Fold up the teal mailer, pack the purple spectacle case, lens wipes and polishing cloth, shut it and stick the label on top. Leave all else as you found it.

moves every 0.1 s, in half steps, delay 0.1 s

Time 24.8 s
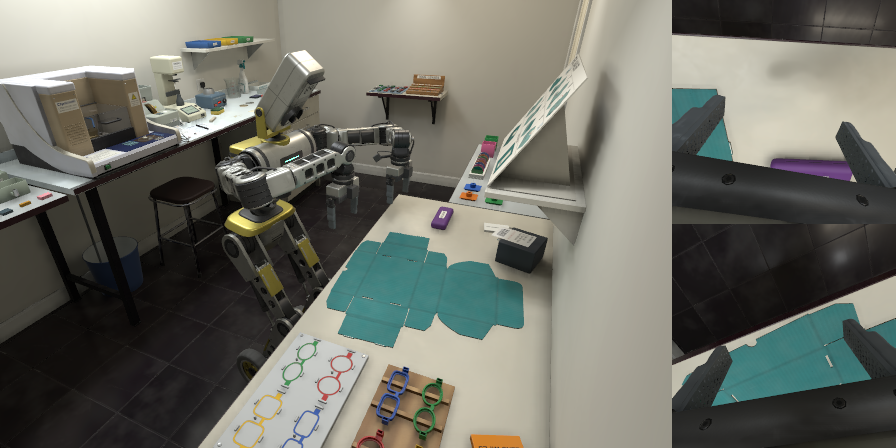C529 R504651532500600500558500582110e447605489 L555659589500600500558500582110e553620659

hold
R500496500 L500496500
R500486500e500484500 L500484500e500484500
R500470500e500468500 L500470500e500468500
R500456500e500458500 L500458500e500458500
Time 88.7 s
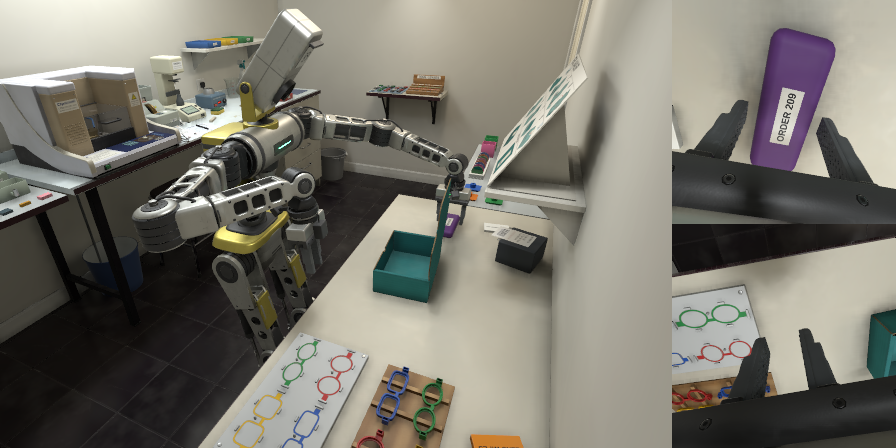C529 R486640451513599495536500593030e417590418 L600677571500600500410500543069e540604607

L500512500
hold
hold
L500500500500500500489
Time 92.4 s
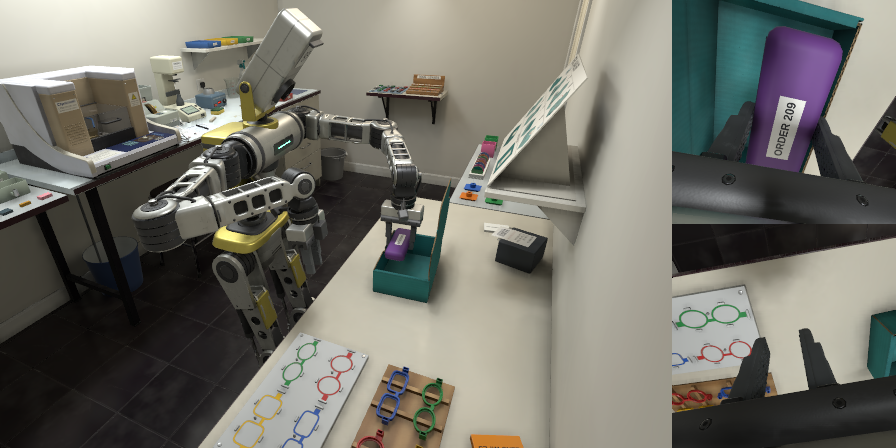C529 R486640451513599495536500593030e417590418 L545655500500600500407500536056e538594572

L519534495
L535568487
L528586490
L511584496500500498500
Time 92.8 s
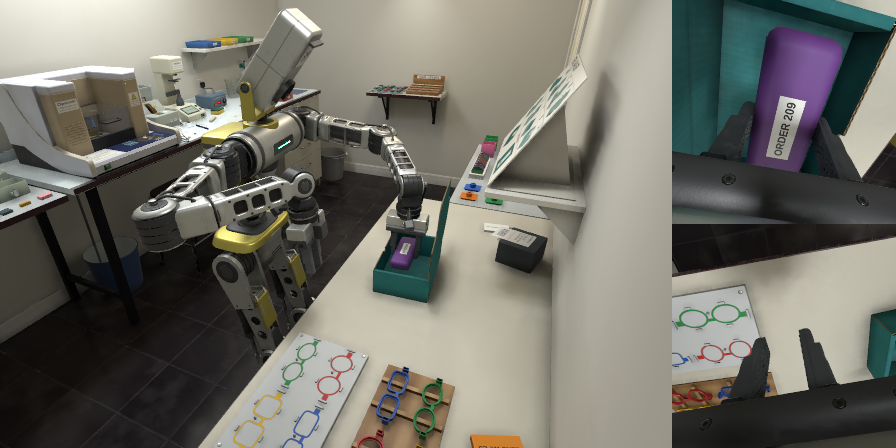C529 R486640451513599495536500593030e417590418 L550665498499600500407499536056e537598569

L502572500
L500554500e491524492
L500532500e496508497
L498516500500500500513
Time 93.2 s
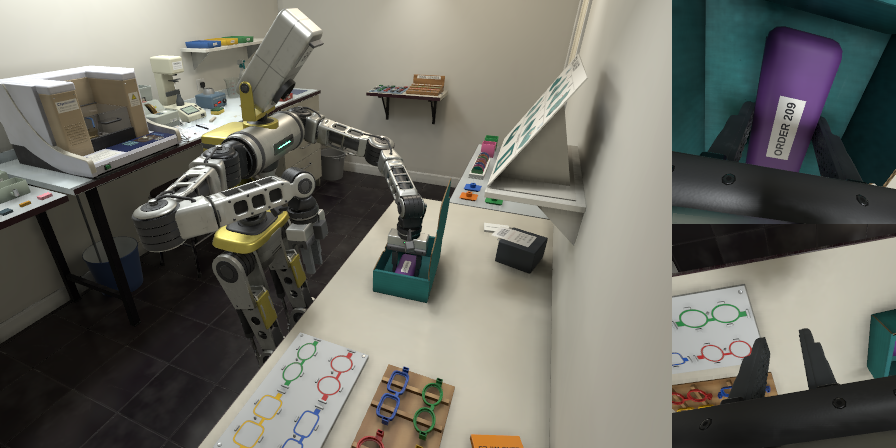C529 R486640451513599495536500593030e417590418 L550679498500600500406500535056e535606567

hold
L500500500
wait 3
L500466500
L500434500
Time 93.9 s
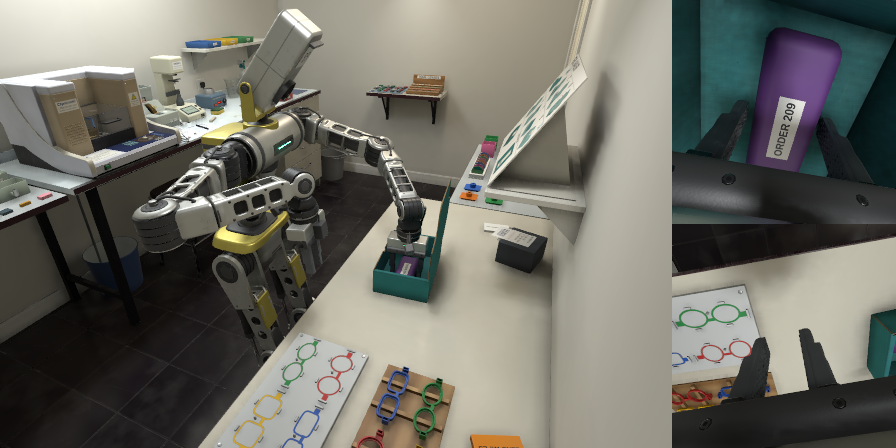C529 R486640451513599495536500593030e417591418 L550679498500600500407500536069e535606567

L500418502
L495422503
L483424507
L471428515e512458524
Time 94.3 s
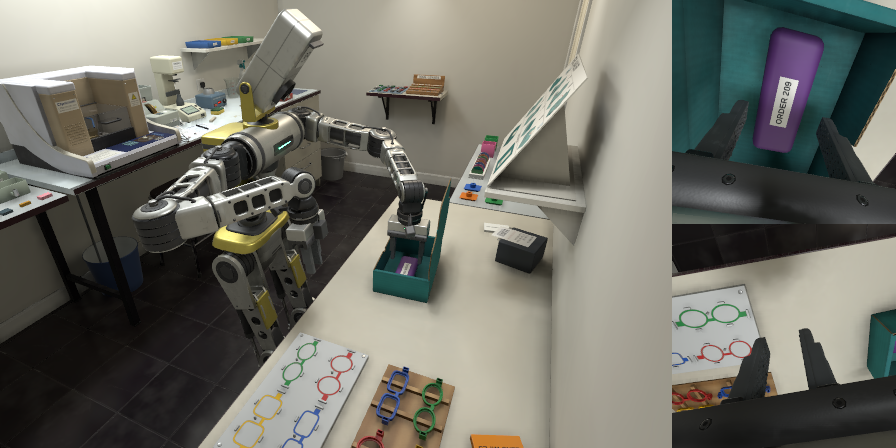C529 R486640451513599495536500593030e417590418 L550664499500600500407500536069e537599569

L477426543e518452548
L487424569500498500503
L492424586
L493428590
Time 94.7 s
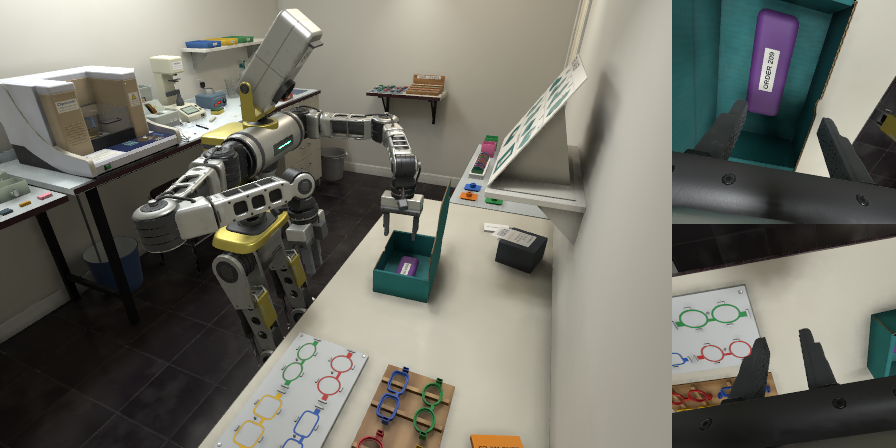C529 R486640451513599495536500593030e417590418 L545646509501600500406501535072e541588584

L492444598
L491460606
L490480612
L491492614502500502503
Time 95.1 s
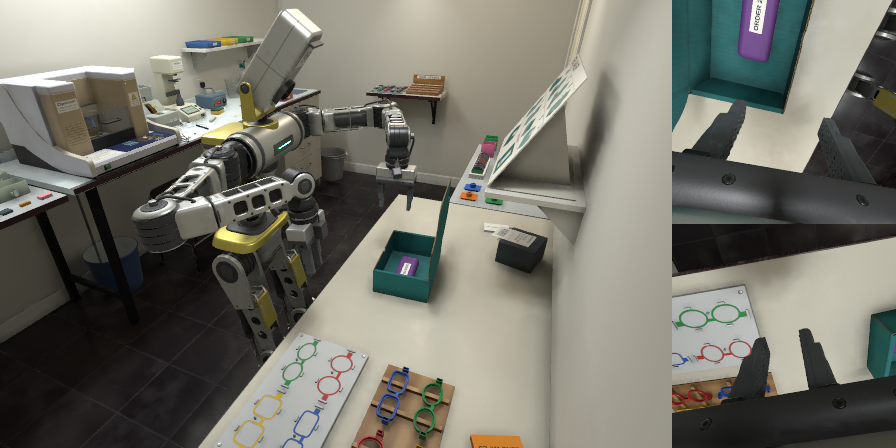C529 R486640451513599495536500593030e417590418 L543635531501600499406501535072e541584606

L491498616e471496611
Re502498500 L489500618
L489500618
L491500616
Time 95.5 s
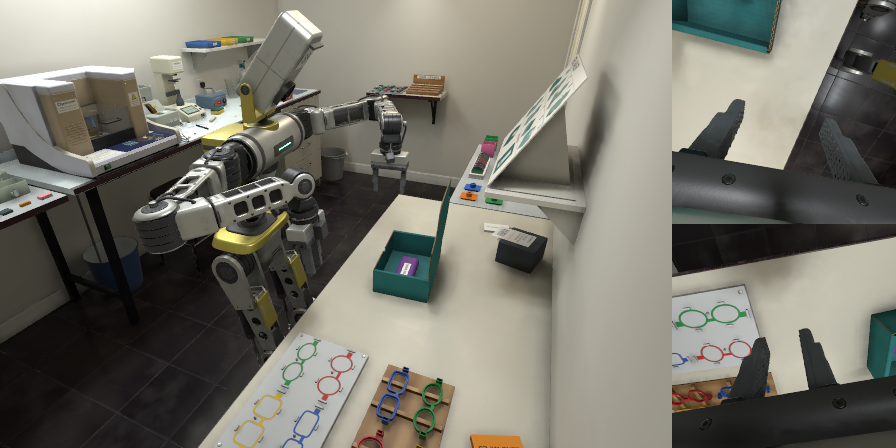C529 R486639451513599495536500593030e417590418 L540634555500600500406500535075e533584631

L490504610
L491502600
L493500580
L494500558
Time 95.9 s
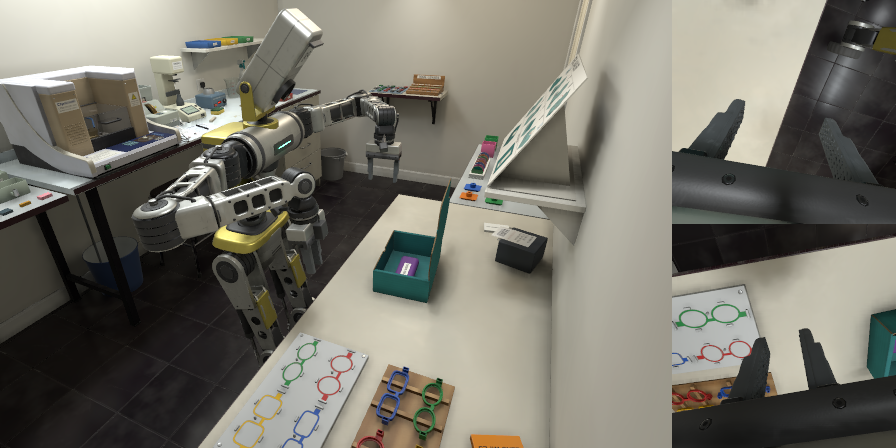C529 R486640451513599495536500593030e417590418 L538635578500600500406500535075e519587649

L497500530
hold
hold
L502500498500500500500
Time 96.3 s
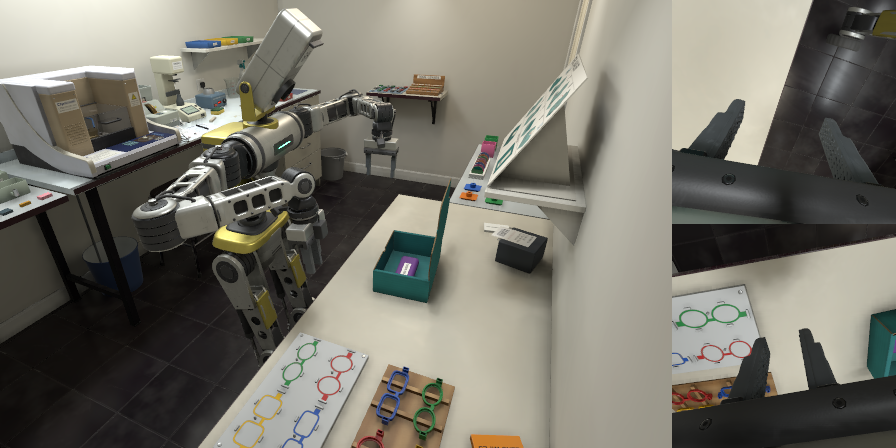C529 R486640451513599495536500593030e417590418 L538635584500600500406500535075e516587652

L500500500
B500500499
L500500500 B500500494
B500500484
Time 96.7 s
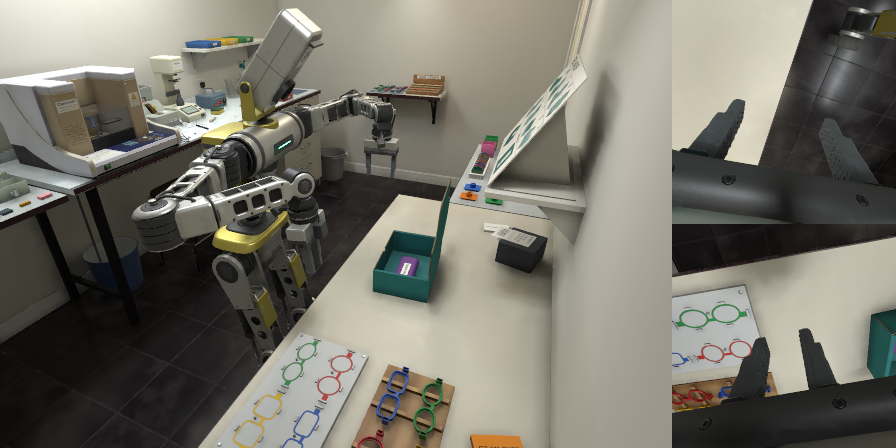C529 R486640451513599495537500593030e416590418 L538635583500600500407500536075e517587651

B500500472
L500500498 B500500460
R498500500 B500500450
L500500498 B500500442
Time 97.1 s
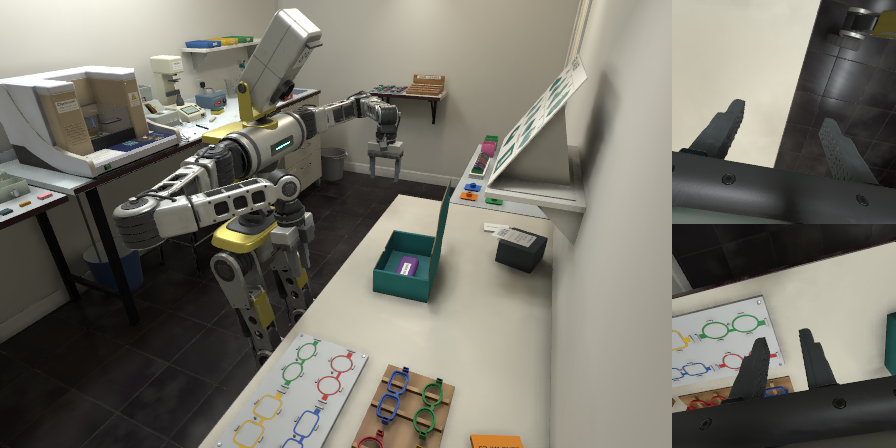C529 R475640446512599494547500588030e402590421 L541635571500600500411500546075e528587642

R498500500 B500500434
B500500428
L500500498500502500500 B500500424
B500500422
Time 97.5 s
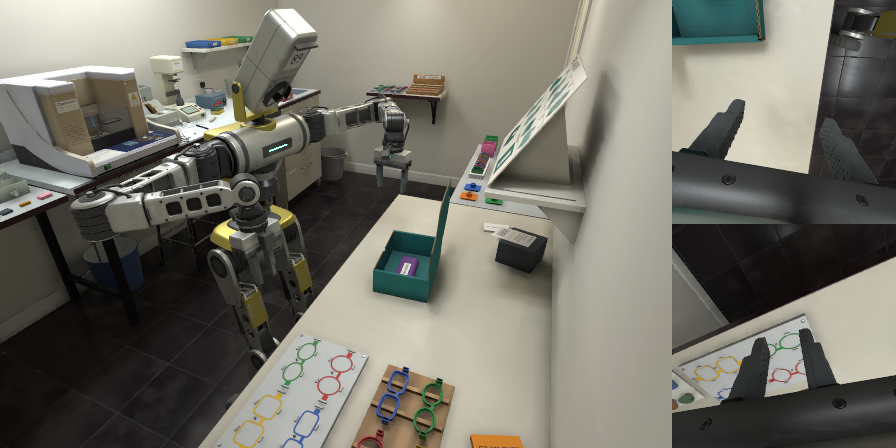C529 R452640440511599491564500577030e376590431 L544635548500600500423500564075e545587620

B500500421
B500500423
B500500426
B500500431
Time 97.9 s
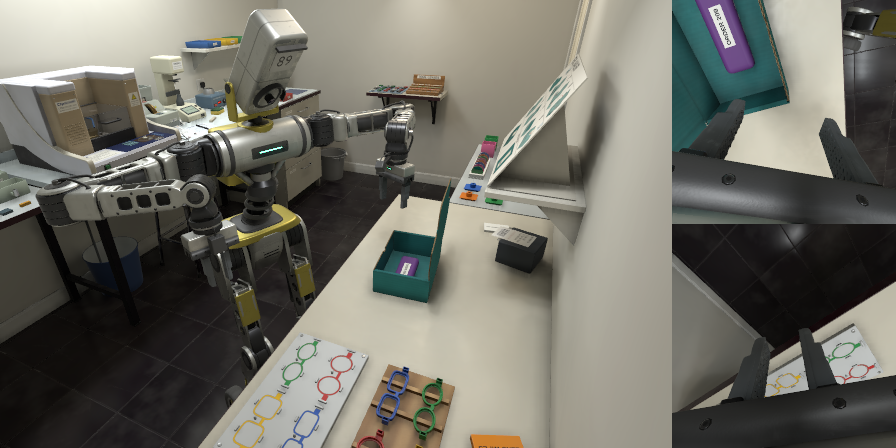C529 R427640439508599489580500560030e350590448 L541635523500600500440500580075e559587593

L500500502 B500500437
B500500446
B500500455
B500500466
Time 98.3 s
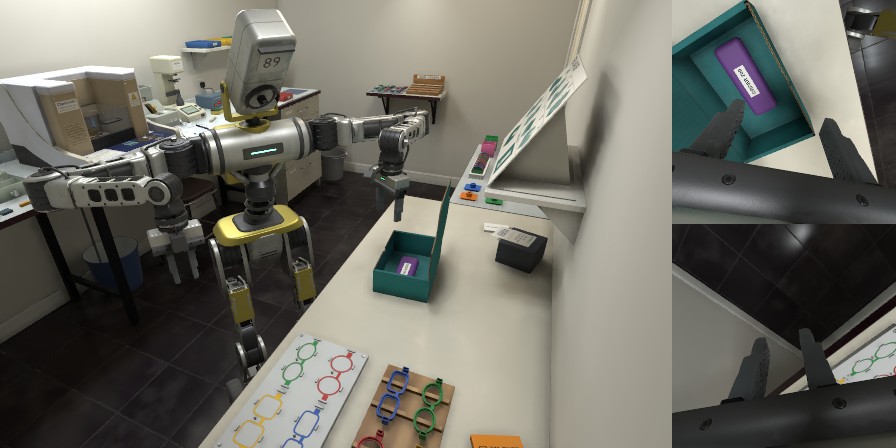C529 R410640442507599488588500547030e337590461 L536635508500600500453500588075e564587576

B500500477
R502500498 B500500489
L502500502498498500500
hold
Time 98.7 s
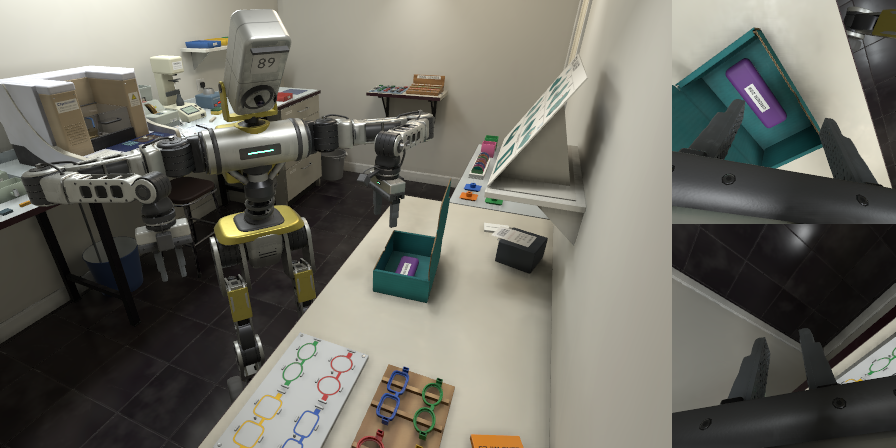C529 R404640443506599488591500542030e331590468 L534635502500600500458500591075e566587566

L500500502500500500500
L500500500
hold
hold
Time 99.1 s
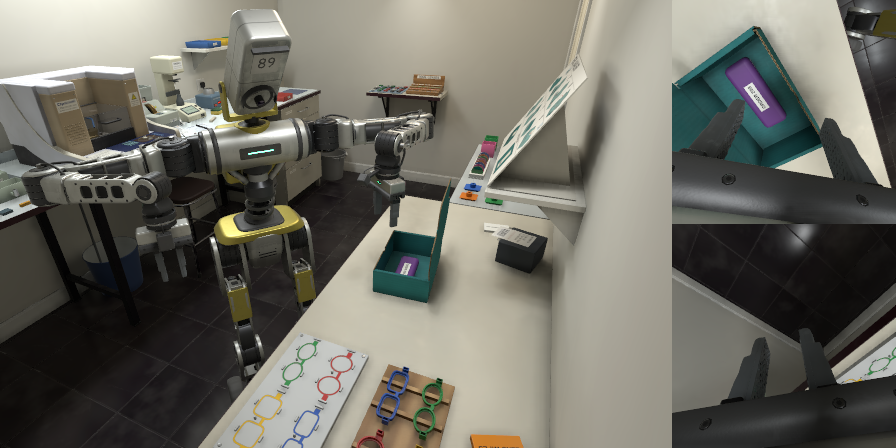C529 R404640443506599488591500542030e331590468 L534635502500600500458500591075e566587567

hold
B502500496
B505500488
B510500476
B516499464
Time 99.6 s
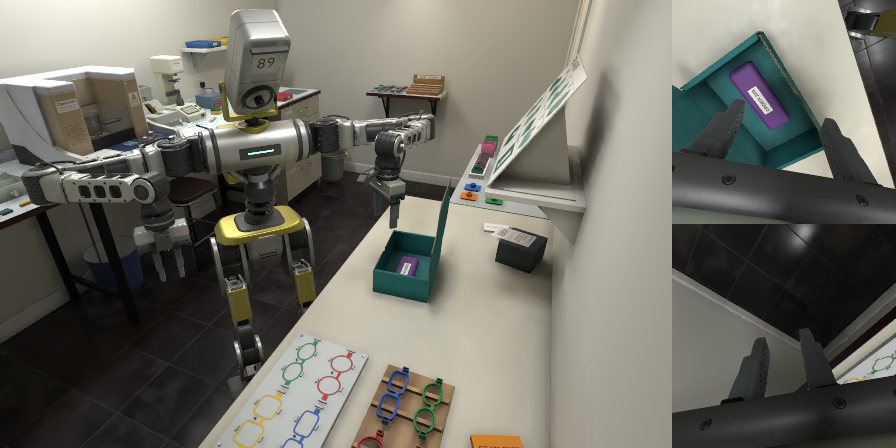C529 R402639443505599487592500538030e330590470 L533635497500600500461500592075e567587560

L498500498 B521499453
R498502498 L499500496 B524499445
R498500500 B527499437
R498500502 B530498430
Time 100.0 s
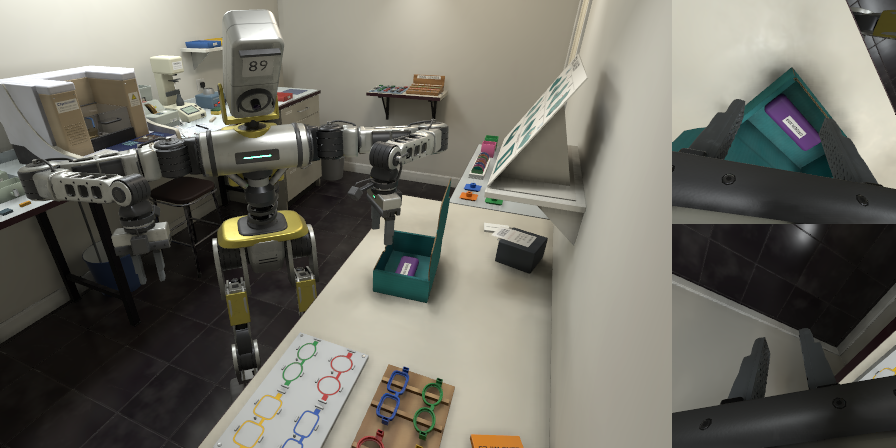C529 R388640440503599487597500523030e322590479 L527635472500600500476500597075e571587529

B532498425
B534497423
B534497422
L498500500 B534498422
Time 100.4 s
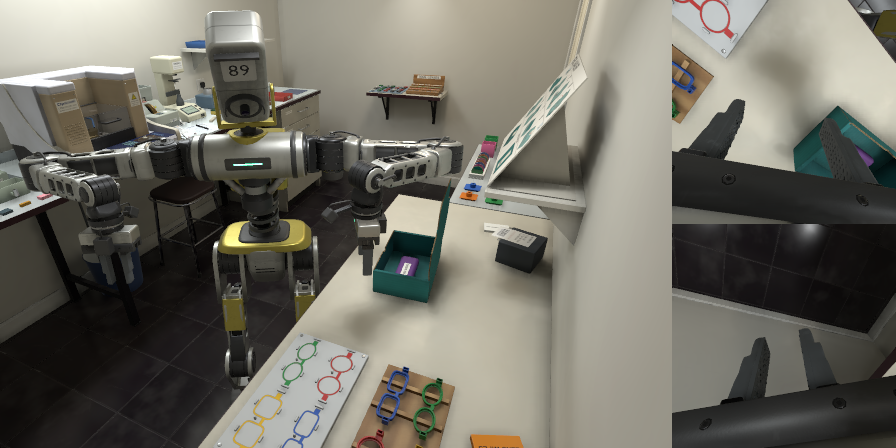C529 R372640440501599486600500503030e315590489 L514635444500600500496500600075e569587496

B533498424
B531498428
B528498434
B525498441
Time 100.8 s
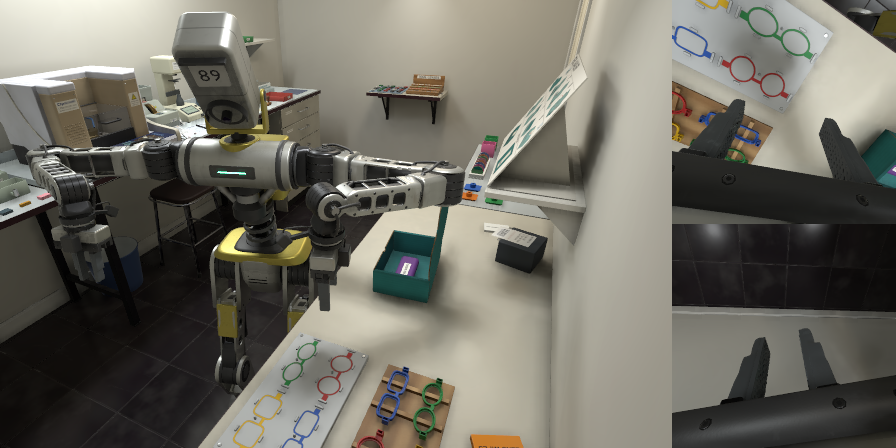C529 R352640444497599487598500479030e308590508 L490635413500600500521500598075e554587445

B521499450
L502500500 B517499460
B513500471
R502500500 B508500482
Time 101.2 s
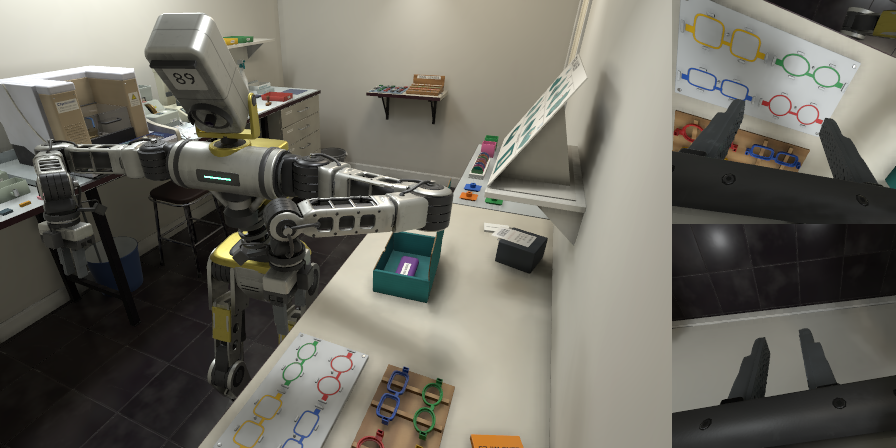C529 R342640448496599487594500467030e307590517 L475635400500600500533500594075e543587424

R502500498 L502500502
L504500503
hold
hold
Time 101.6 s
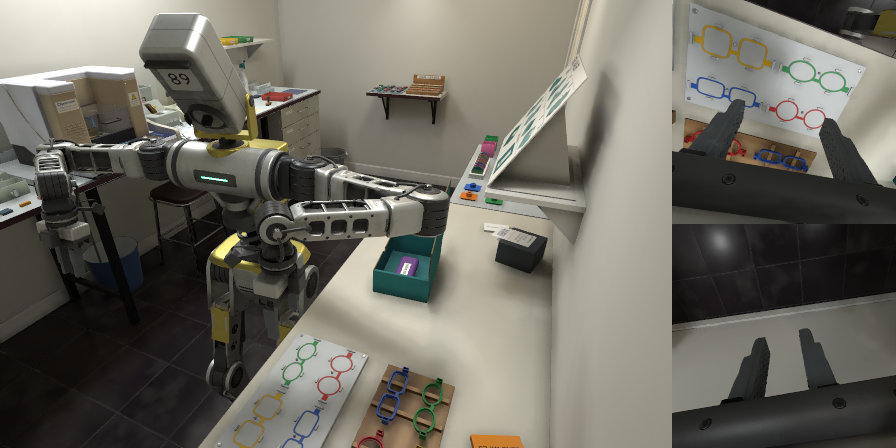C529 R341640449495599487594500465030e307590518 L475635399500600500534500594075e542587422

hold
L546500479
L592500459
L611500452
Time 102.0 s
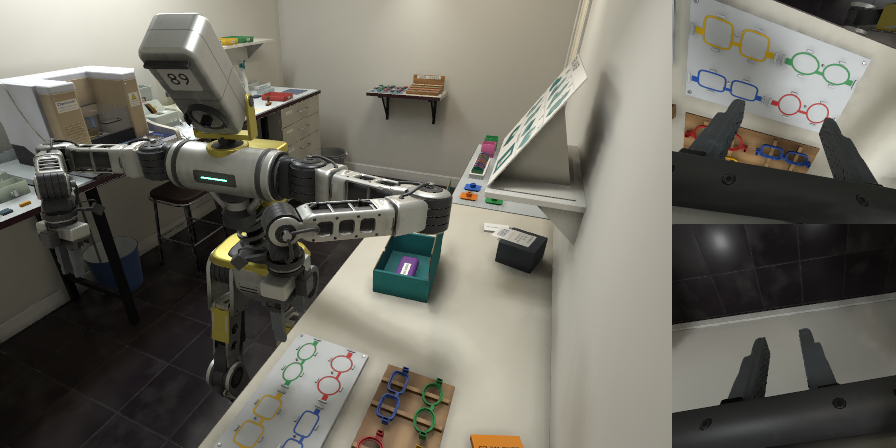C529 R341640449495599487594500465030e307590518 L484635395500600500534500594075e547588429

L609500453
L611500456499496496500
L613500456499492494500
L614500458499490492500
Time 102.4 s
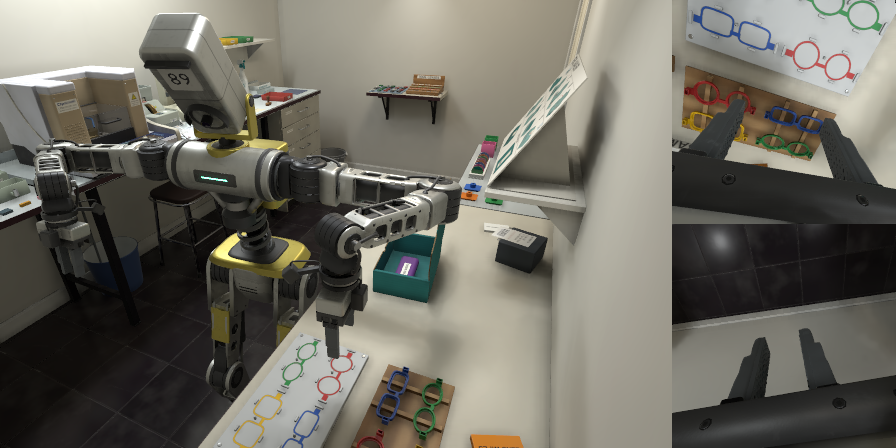C529 R341640449495599487594500465030e307590518 L505635386501600500532500595075e552589438

L614500458499490492500
L612504460497490491500
L612512460498488489500
L610526460498486489500
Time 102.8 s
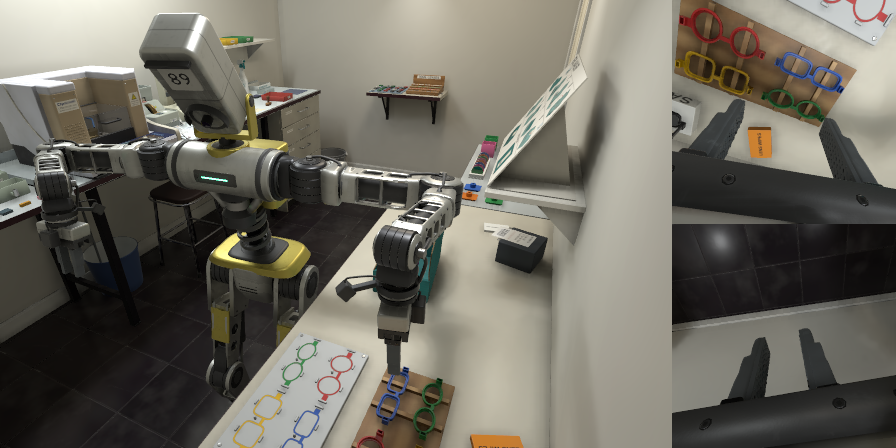C529 R341640449495599487594500465030e307590518 L529635378506600500525499597075e555590443

L606540461498488489500
L602552462498488489500
L597558463496486489500
L595562463496486489500
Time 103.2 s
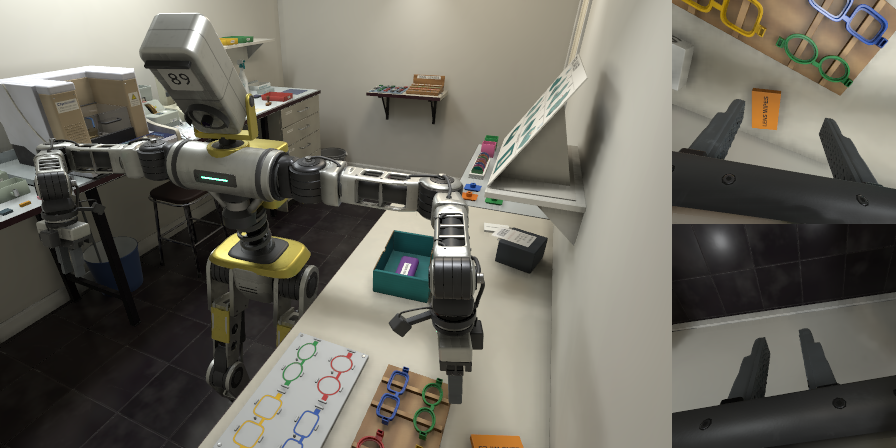C529 R341640449495599487594500465030e307590518 L555646369514599500513498599075e554590441

L591566464496488489500
L576578470497490491500
L555586477497492493500
L529576487e483512467
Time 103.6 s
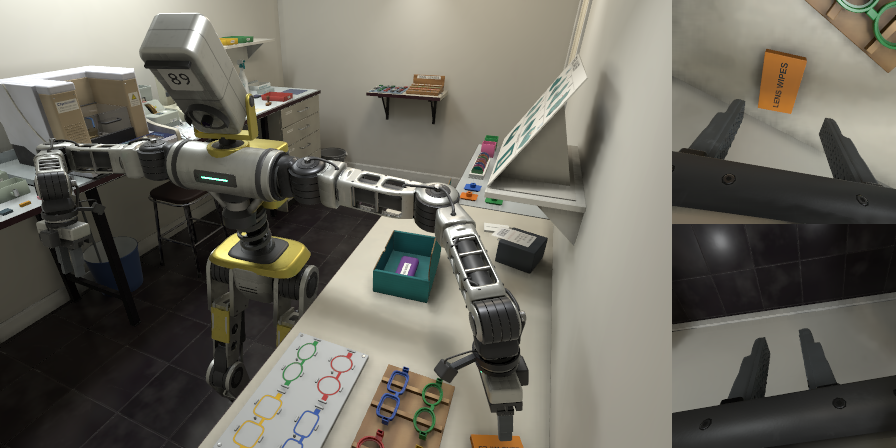C529 R341640449495599487594500465030e307590518 L572662363520598500505499600075e550593433

L509560493e489506480
L499532496
L496510497
hold
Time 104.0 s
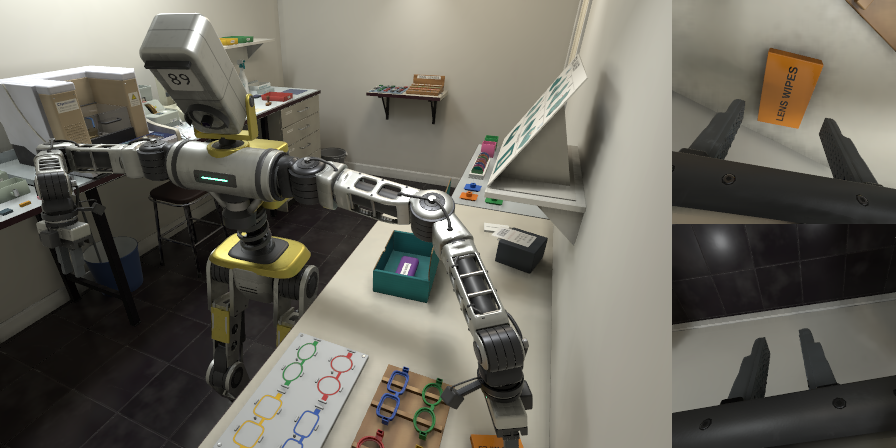C529 R341640449495599487594500465030e307590518 L573670362521598499505500600075e548594430

hold
L500524498500500500496
L501546496500500500493
L503550496
L504538499500500500495
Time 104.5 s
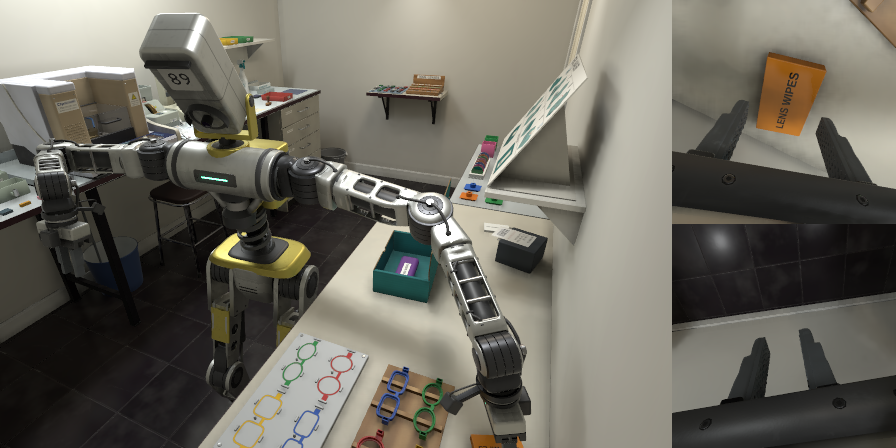C529 R341640449495599487594500465030e307590518 L573675362521598499505500600068e547595428

L502524500
L500510500
hold
hold
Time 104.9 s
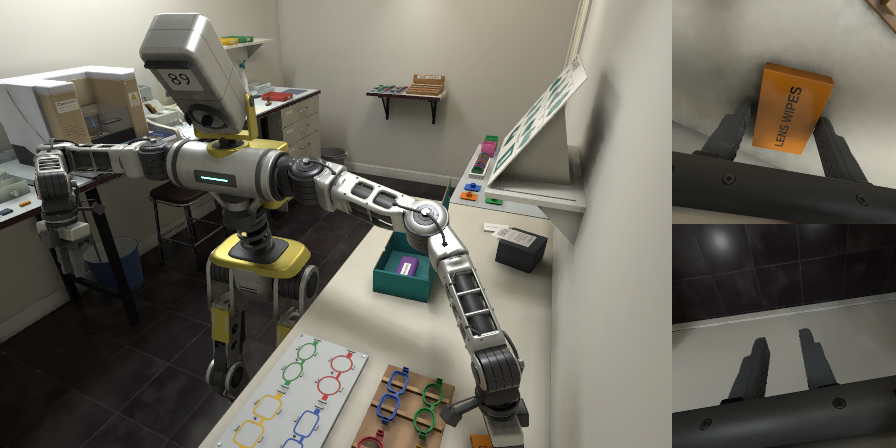C529 R341640449495599487594500465030e307590518 L574680362521598499505500600063e545598426

L500500500500500500490
hold
L498494500
L496464499
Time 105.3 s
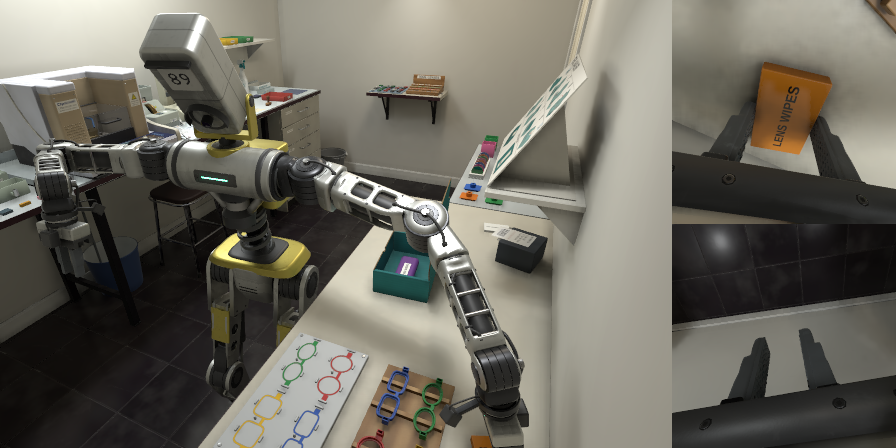C529 R341640449495599487594500465030e307590518 L574680362521598499505500600054e545597426

L494430499
L496416501
L498420502
L498436500
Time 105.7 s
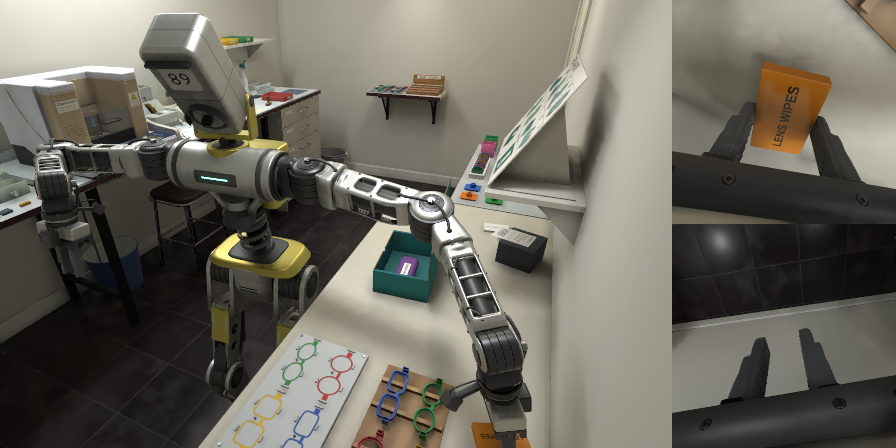C529 R341640449495599487594500465030e307590518 L573668362521598499505500600054e548594430

L498452500
L500474500
L502490500
hold
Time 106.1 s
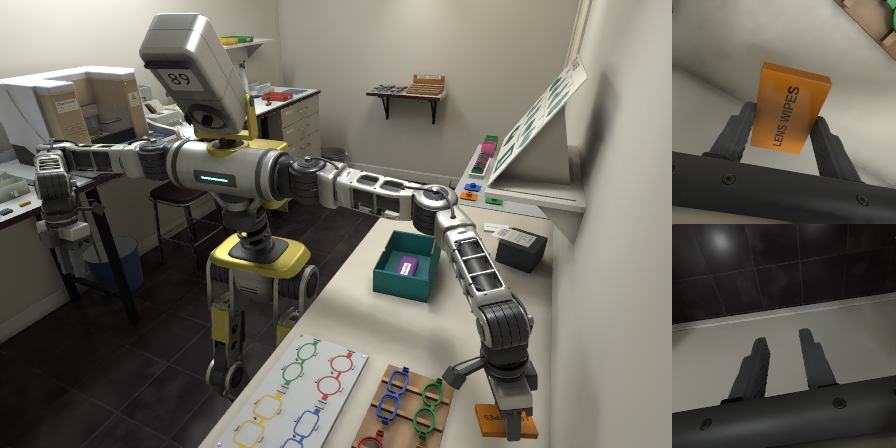C529 R341640449495599487594500465030e307590518 L573657362521598499505500600054e550592432

hold
L457474515
L416444531
L398428538
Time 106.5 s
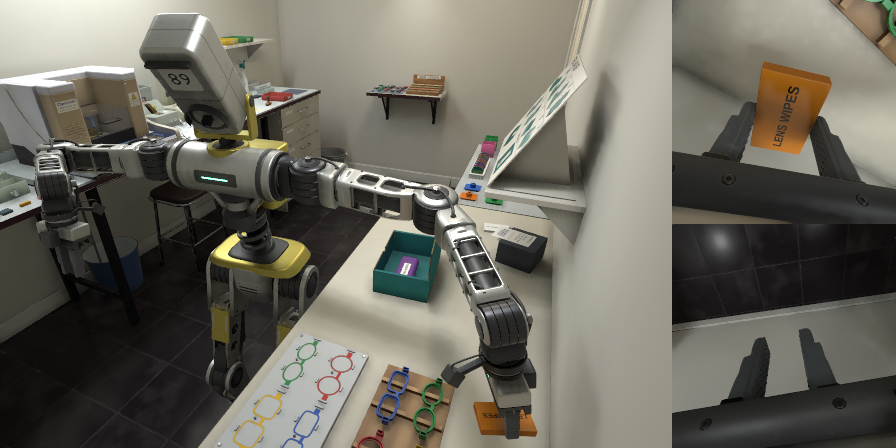C529 R342640449495599487594500465030e307590518 L569656363520598499505500600054e551591434

L398432540
L396438540
L394444541
L390458542
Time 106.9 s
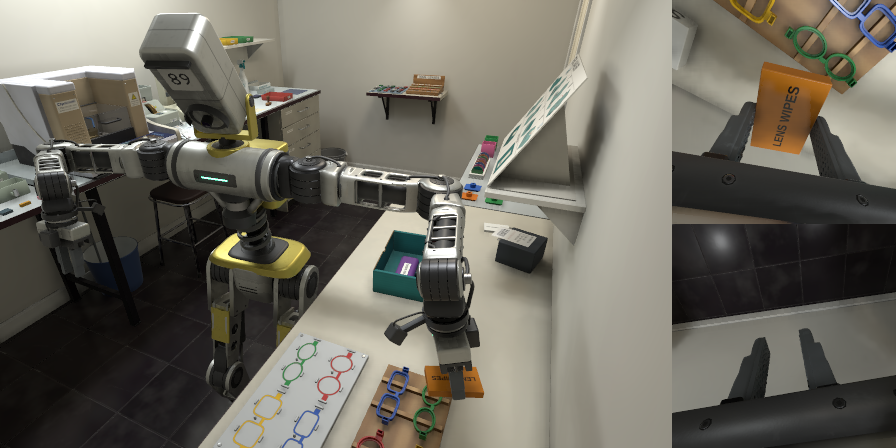C529 R341640449495599487594500465030e307590517 L545639372521598498505500600054e554590442

L385474544
L381488545
L379496547
L378500549
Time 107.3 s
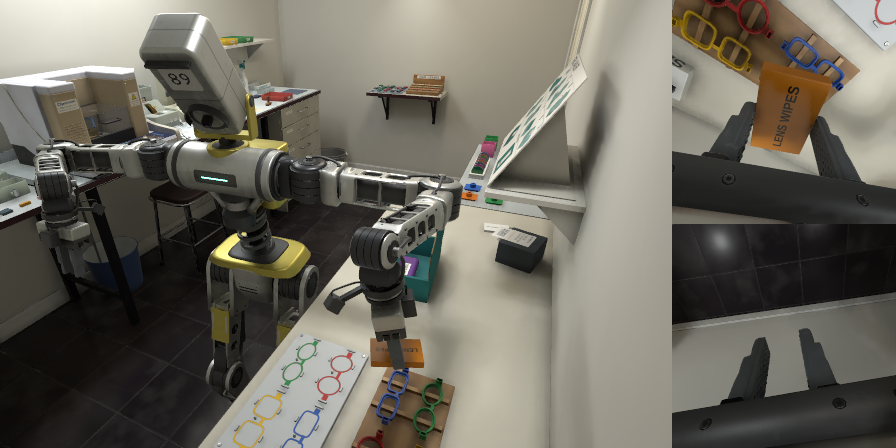C529 R341640449495599487594500465030e307590517 L520634381521598498505500600054e552589437

Re498500500 L380502551e474492451
Re498500500 L387502556e468488448
L395500556e462490447
L419502547e465494454
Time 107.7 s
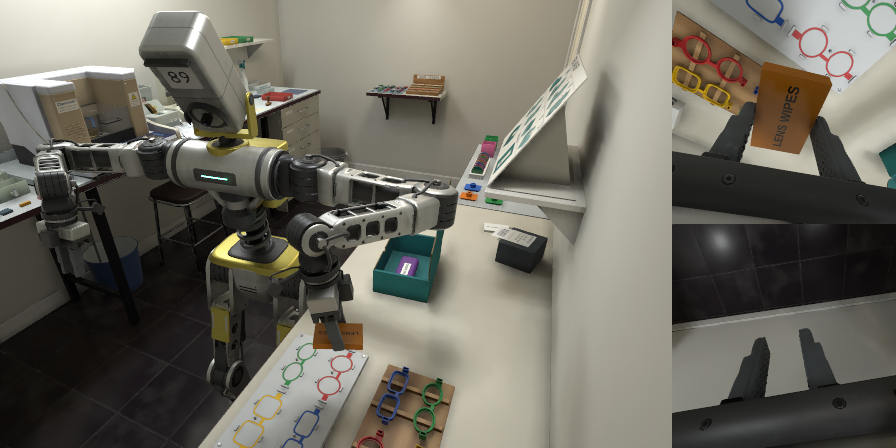C529 R341640449495599487594500465030e307591517 L496634392521598499505500600054e546588426

L442502533
L468500519
hold
hold
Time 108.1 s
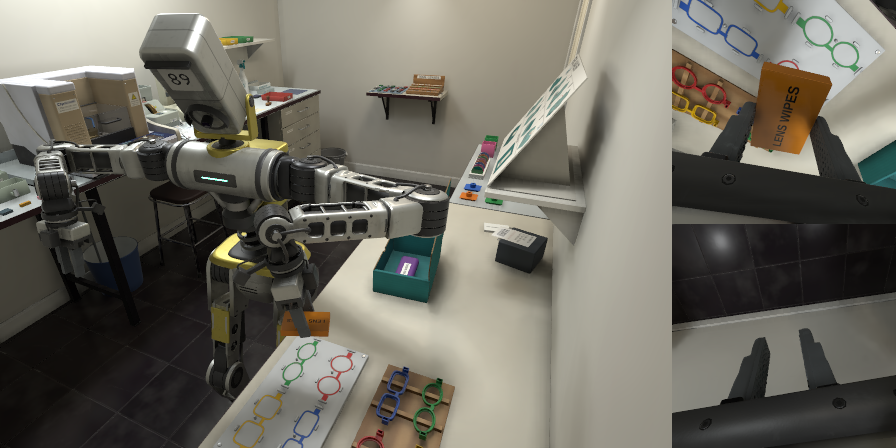C529 R341640449495599487594500465030e307591517 L485634398521598499505500600054e542587421

hold
B497500502
B489500509
B477500519
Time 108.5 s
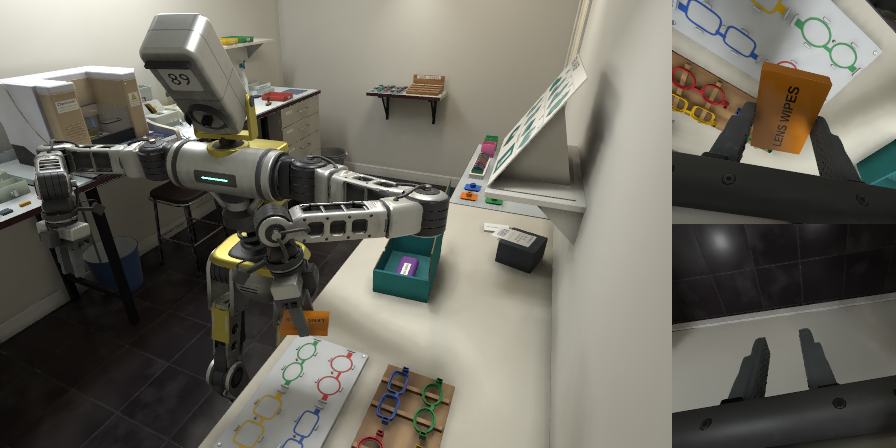C529 R342640449496599487594500466030e307591518 L486635399521598499504500600054e543587424

B465499530
R504498503 L503500505 B455498538
B447498545
B441497550
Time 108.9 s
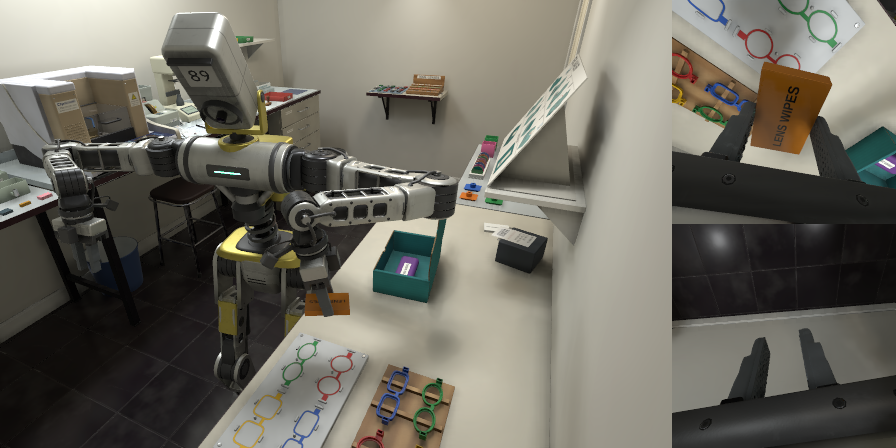C529 R350640454497599487596500473030e310591520 L498635416521598501497500600054e553587444

L502498502 B436497554
B434497555
R500500500 B435497555
B439497553
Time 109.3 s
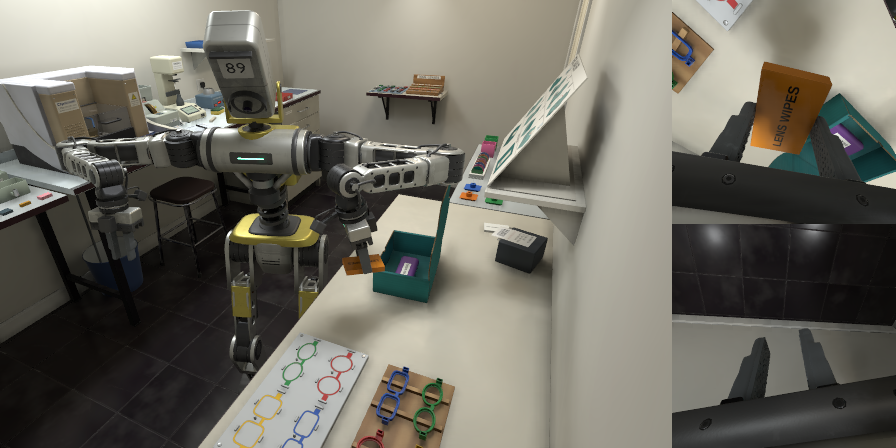C529 R367640467499599487599500489030e316591525 L518635453520598504481500598054e568587489

B444497548
B451498542
R498500500 B459498535
B470499526
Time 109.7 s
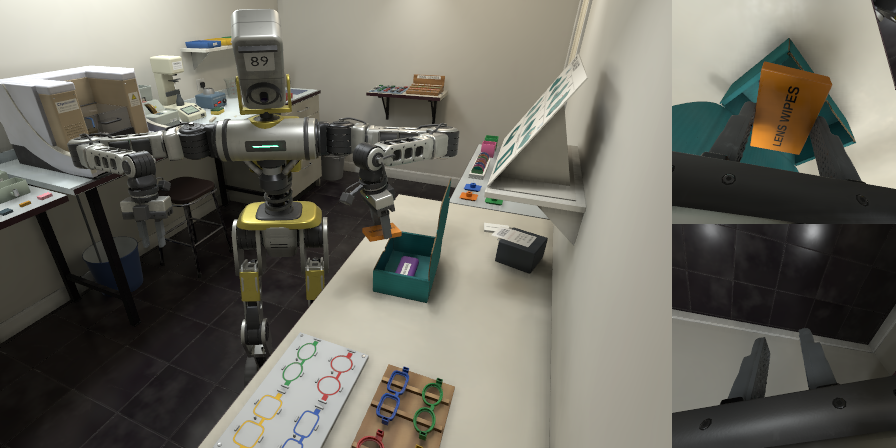C529 R380640482501599486600500505030e322591532 L532634492519598507466500594054e576587539

B482500515
R498502498 L499502494 B493500506
L499502494
hold
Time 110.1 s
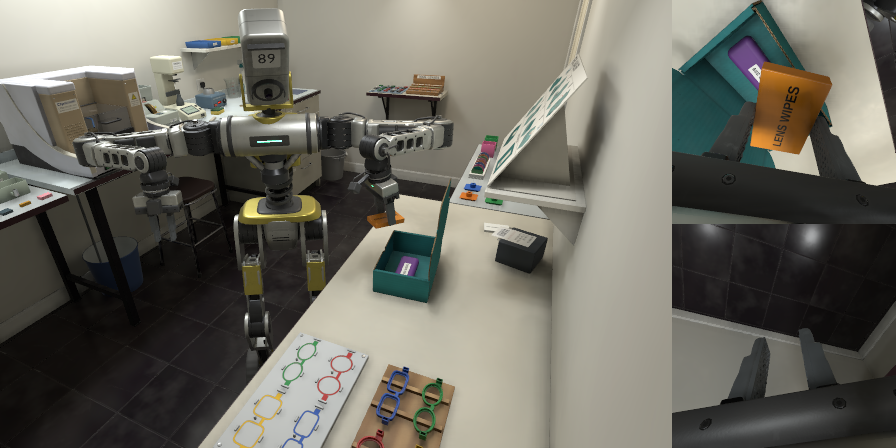C529 R383640486501599486600500509030e322591533 L535635502519598508462500592054e576587547

hold
hold
L519504497500526502500
L538514492500552502500
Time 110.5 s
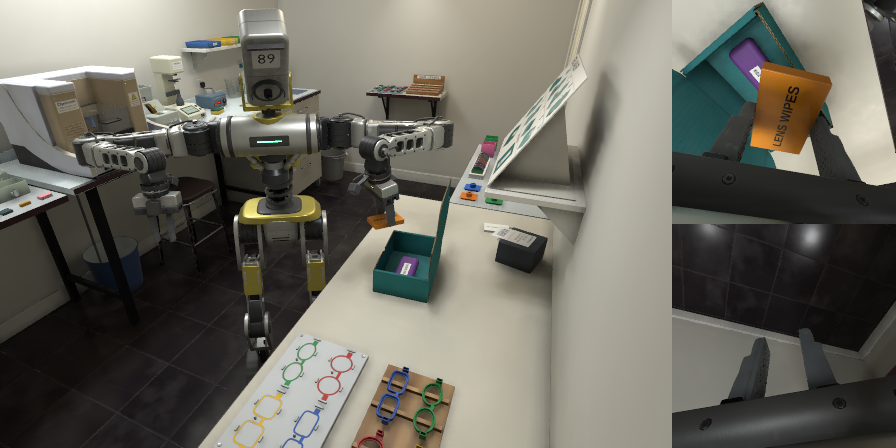C529 R383640486501599486600500509030e322591533 L535635502519598508462500592054e576587547

L548534492500562502500
L548556492500562500500
L544568491498558498500
L538570492498552498500
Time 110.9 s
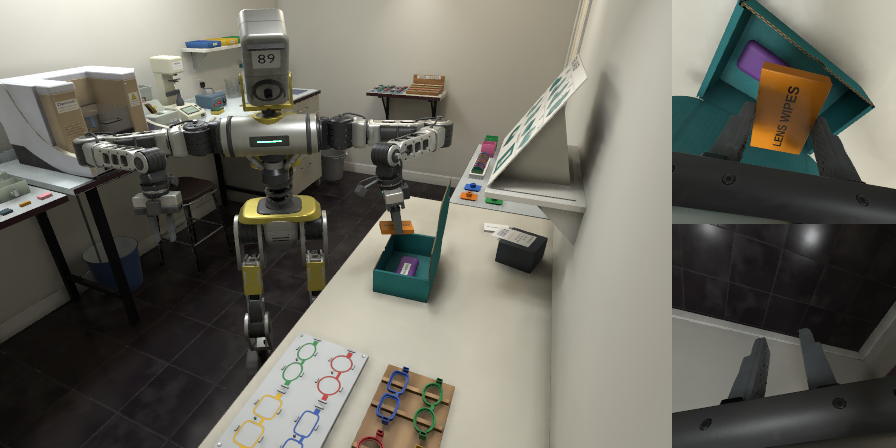C529 R383640486501599486600500509030e322591533 L545644500520598499508500600054e578590559

L529558495500542498500
L521542497500530498500
L511520498500516500500
hold
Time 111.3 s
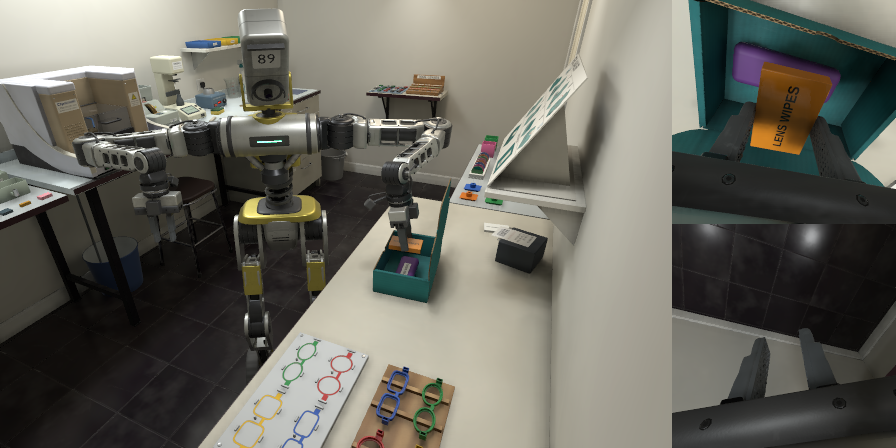C529 R383640486501599486600500509030e322591533 L550654499520598494533500594054e578591562

L500500500
hold
L500506500
L498540500
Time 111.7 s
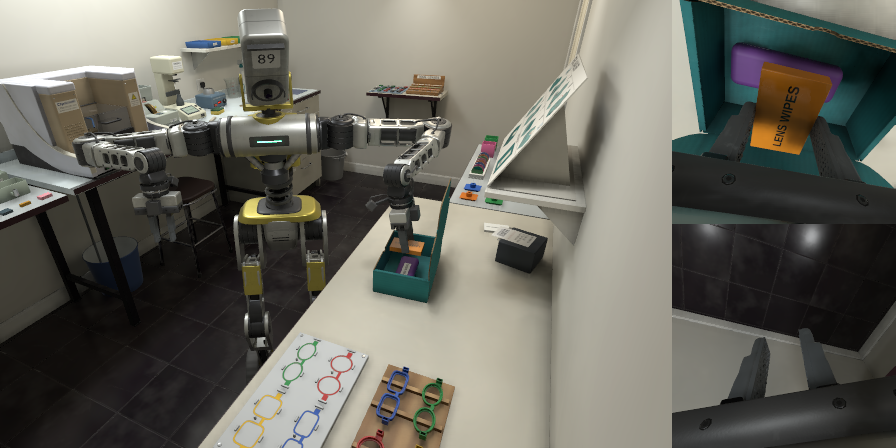C529 R383640486501599486600500509030e322591533 L551656499519598493535500594054e578591563

L498576500
L500580500
L500562500498500500500
L500536500
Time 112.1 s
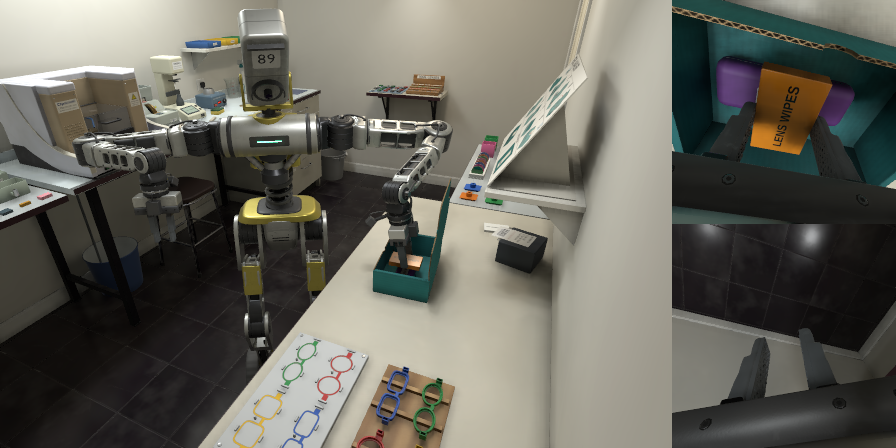C529 R383640486501599486600500509030e322591533 L551669499519598493535499594054e578593560

L500516500500500500514
L500504500
hold
hold
hold
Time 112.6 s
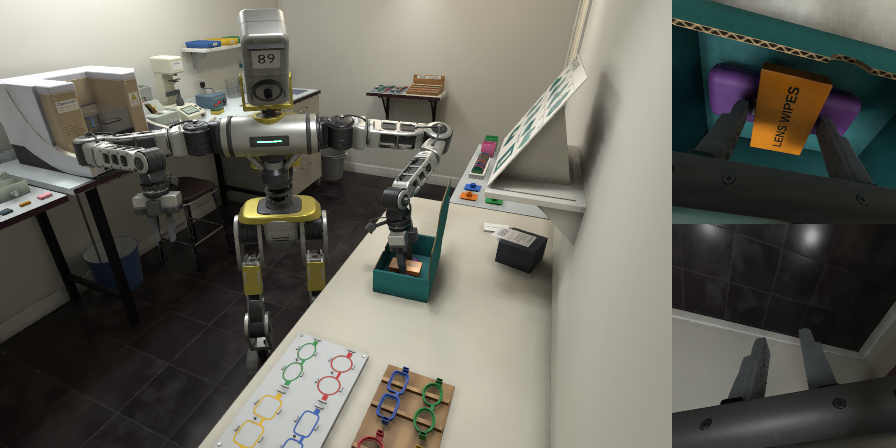C529 R383640486501599486600500509030e322591533 L551673499519598493535500594068e578594559

hold
L500466500
L500432500
L500416500
L496418499500500500503
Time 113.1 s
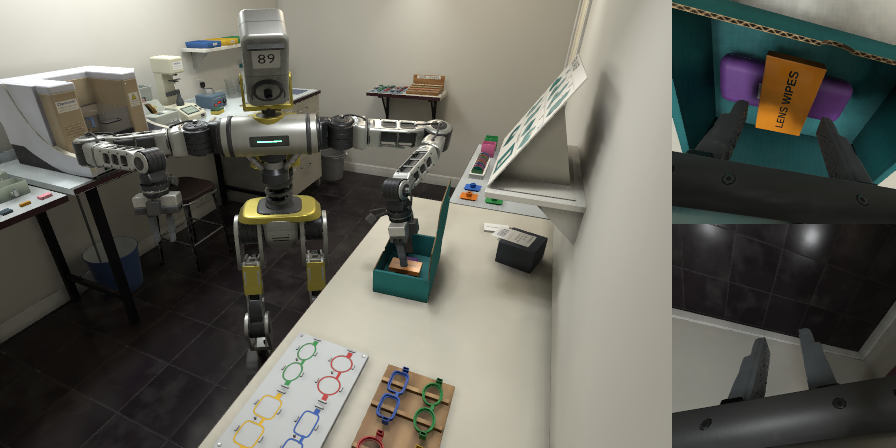C529 R383640486501599486600500509030e322591533 L551663499519598493535500594068e578593561

L479412492
L462406488
Re498500500 L450410484e496482451
L446422483500500500503e489478443
